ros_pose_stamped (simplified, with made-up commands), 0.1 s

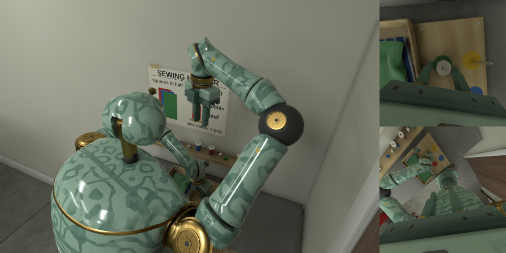R 316 -18 1354, 0 0 -100, -13 -99 0, 30. L 464 72 841, 34 0 -94, -4 -100 -1, 47. Base. Camera -196 -446 1749, 62 58 -53, 68 -73 1
right_pose: {position: {x: 0.3157, y: -0.0184, z: 1.3537}, orientation: {x: 0.998, y: -0.066, z: 0.001, w: 0.000}}
right_gripper: {position: 0.0302}
left_pose: {position: {x: 0.4644, y: 0.0721, z: 0.8410}, orientation: {x: -0.985, y: 0.020, z: -0.173, w: 0.004}}
left_gripper: {position: 0.0471}
base: {forward: 0.0000, left: 0.0000, turn_left: 0.000}

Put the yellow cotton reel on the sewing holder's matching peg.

right_pose: {position: {x: 0.3155, y: -0.0182, z: 1.3537}, orientation: {x: 0.998, y: -0.066, z: 0.001, w: 0.000}}
left_pose: {position: {x: 0.4643, y: 0.0713, z: 0.8521}, orientation: {x: -0.985, y: 0.019, z: -0.173, w: 0.003}}
base: {forward: 0.0001, left: 0.0000, turn_left: 0.000}
